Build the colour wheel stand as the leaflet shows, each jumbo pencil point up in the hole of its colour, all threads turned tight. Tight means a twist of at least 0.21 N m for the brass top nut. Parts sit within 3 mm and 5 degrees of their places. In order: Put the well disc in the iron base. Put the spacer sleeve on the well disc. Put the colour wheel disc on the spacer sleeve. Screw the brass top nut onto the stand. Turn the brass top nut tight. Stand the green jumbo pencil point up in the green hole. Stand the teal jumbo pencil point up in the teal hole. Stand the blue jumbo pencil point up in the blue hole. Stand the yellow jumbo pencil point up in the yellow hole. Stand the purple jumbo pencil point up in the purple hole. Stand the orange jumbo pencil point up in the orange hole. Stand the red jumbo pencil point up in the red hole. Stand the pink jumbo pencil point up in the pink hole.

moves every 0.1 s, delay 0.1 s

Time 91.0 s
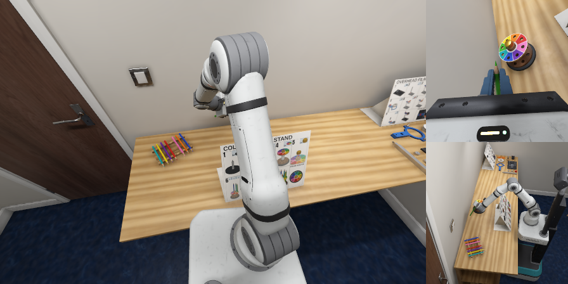C552 R532635414571555544513552415010e513536326

R546486521497491481500
R539489518497492483500
R528492513498495487500
R518495508499497492500
R508498503499498496500
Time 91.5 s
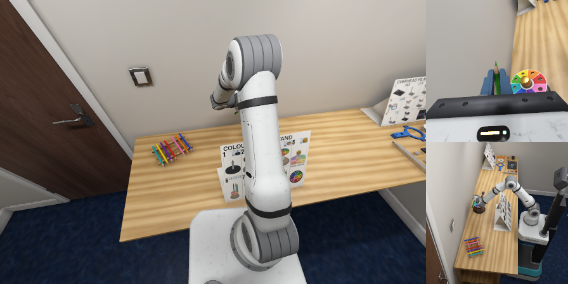C552 R554628424578533552539539417010e522539332

hold
hold
R500500500
R502500501500500499500
R513498506499498492500
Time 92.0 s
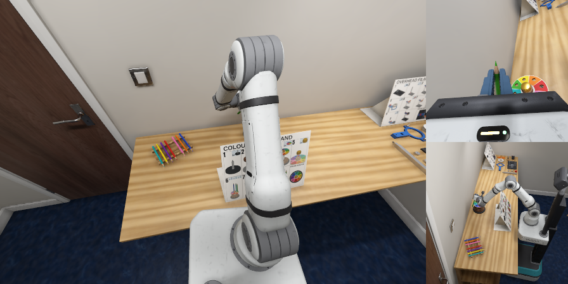C552 R555627424578532553541538417010e522539332

R524496512498495485500
R534497516496494479500
R536499517495493475500
R530505514493494475500
R520511509492495478500
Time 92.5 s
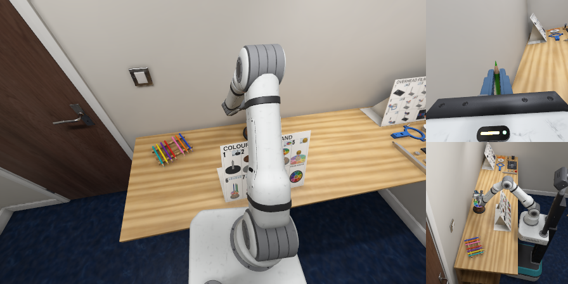C552 R570627431580510559557516420010e527546339

R510513504495497486500
R503512501498499494500
R500510499
R499510499
R500509500
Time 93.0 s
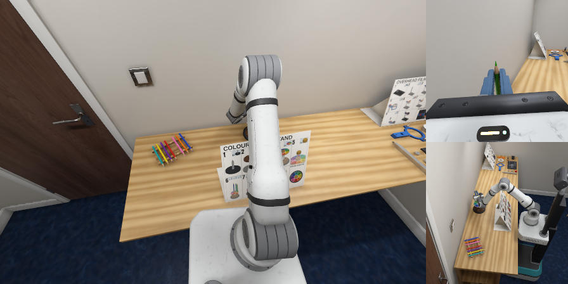C552 R573633433579500561561501421010e530555347

R500507500
hold
hold
hold
R500511500
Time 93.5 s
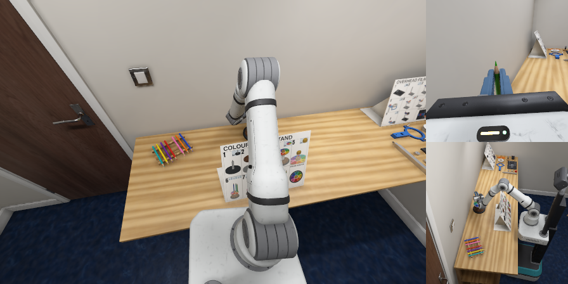C552 R573635433579500561561501421010e530556348

R500523500
R500531500
R500530500
R500525499
R500519500
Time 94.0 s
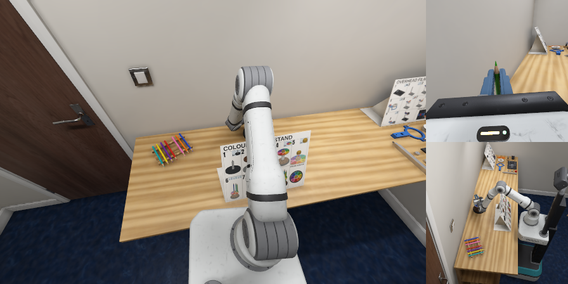C552 R573649433579500561561501421010e530566354

R500514500
R500511500
hold
R500502499
hold
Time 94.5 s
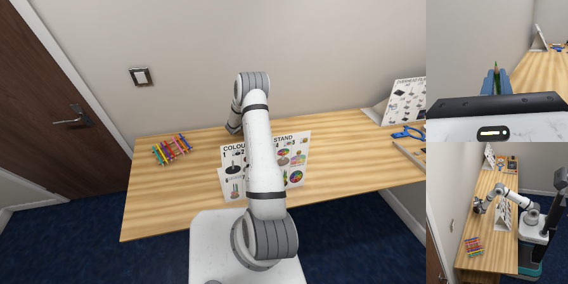C552 R573654433579500561561501421010e530570356

hold
R500500500500500500510
R500499500500500500507
hold
hold
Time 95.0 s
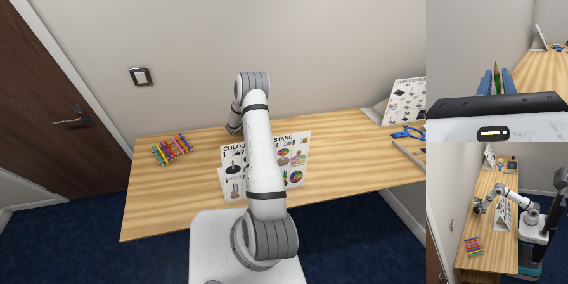C552 R573653433579500561561501421017e530570356

hold
hold
R492500493
R482500486500500501500
R468500479502502507500
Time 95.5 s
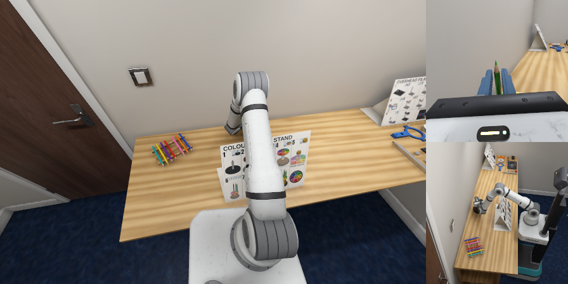C552 R570654430579501561561501421017e527569355

R459500474504503515500
R452500472505505520500
R450502472505506521500
R448504475505507521500
R447505476505507521500
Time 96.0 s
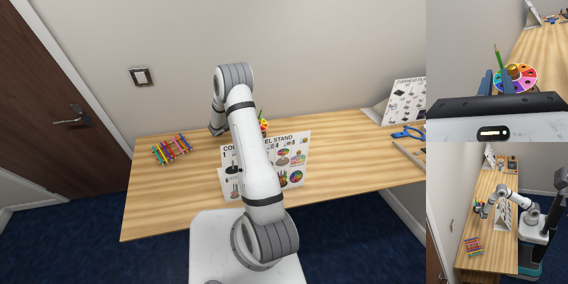C552 R549654418580519556552523418017e514560348

R447506476505507521500
R447506476504508521500
R446507478504509520500
R445507478503509520500
R445508478503509520500
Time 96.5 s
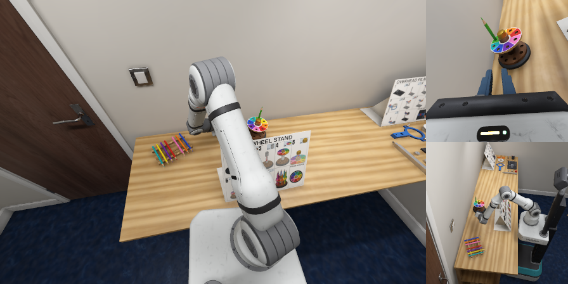C552 R521658405576543548528545415017e500552337

R445508479503510519500
R445509479502510519500
R444509480501510519500
R444509479501511519500
R443510479501511519500
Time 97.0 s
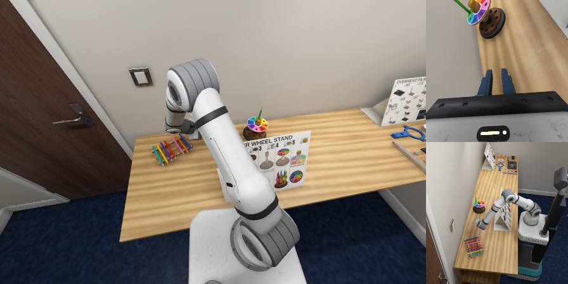C552 R489663393564567537493553415017e487550327

R443511479500512518500
R443511480499512518500
R443511480499512519500
R444512480498512519500
R443514480497513520500
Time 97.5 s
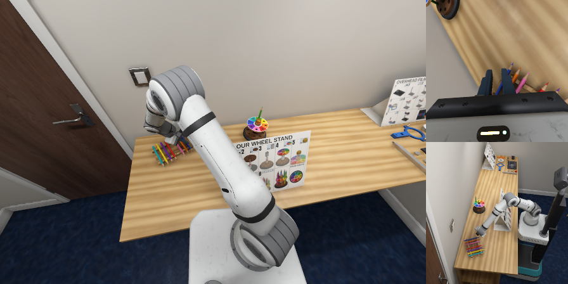C552 R460668382546586524460544420017e480552322

R443516480496514520500
R444517480496514520500
R446520481495515521500
R451523483494516521500
R458524487493515520500
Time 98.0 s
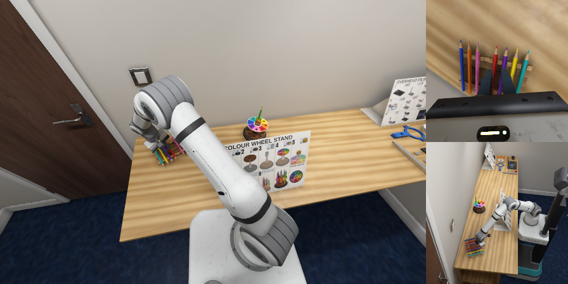C552 R432678372518598508428518433017e473557322

R470522491494513517500
R482517495496510513500
R492510498497505507500
hold
R500500501500500501500
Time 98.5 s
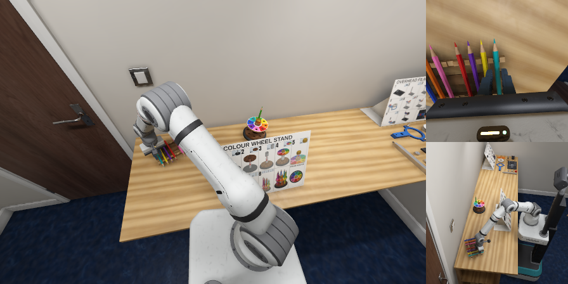C552 R423685369500600500418500443017e472561324

hold
hold
R500507499
R500513498
R500514499
